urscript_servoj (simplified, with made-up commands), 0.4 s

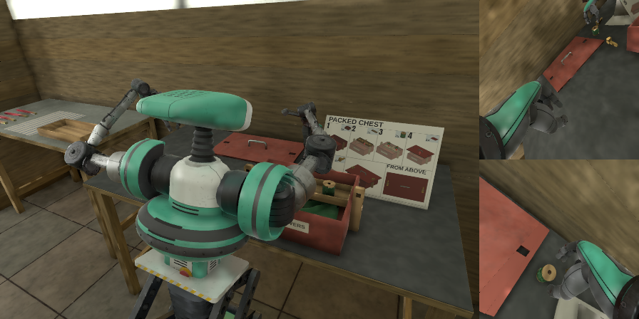R joints 107 12 -83 42 67 -65 33, 774 -98 902, -2 0 -100, 100 1 -2, 59, tips 14 10 124, 24 84 125, 6 84 125, -10 40 66, -22 39 59. L joints 135 100 -79 121 102 -90 10, 401 380 1052, 0 0 -100, -97 26 0, 8, tips 15 -30 124, 15 -63 126, 6 -43 74, -10 -40 66, -22 -40 59. Torso joints 146. Base. Camera -475 -456 1499, 76 45 -47, 48 -87 -6
right: servoj([1.8601, 0.2037, -1.4418, 0.7304, 1.1617, -1.1397, 0.5701])
right: rq_move(97)
right: set_thumb([0.014, 0.010, 0.124])
right: set_index([0.024, 0.084, 0.125])
right: set_middle([0.006, 0.084, 0.125])
right: set_ring([-0.010, 0.040, 0.066])
right: set_little([-0.022, 0.039, 0.059])
left: servoj([2.3522, 1.7446, -1.3874, 2.1172, 1.7728, -1.5737, 0.1713])
left: rq_move(233)
left: set_thumb([0.015, -0.030, 0.124])
left: set_index([0.015, -0.063, 0.126])
left: set_middle([0.006, -0.043, 0.074])
left: set_ring([-0.010, -0.040, 0.066])
left: set_little([-0.022, -0.040, 0.059])
set_torso([0.146])
set_base([0.000, 0.000, 0.0000])

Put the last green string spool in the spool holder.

right: servoj([1.8500, 0.1904, -1.4419, 0.7023, 1.1552, -1.1179, 0.5597])
right: rq_move(96)
right: set_thumb([0.015, 0.009, 0.124])
right: set_little([-0.021, 0.039, 0.059])
left: rq_move(234)
left: set_thumb([0.015, -0.031, 0.124])
left: set_middle([0.006, -0.043, 0.073])
left: set_little([-0.022, -0.040, 0.060])
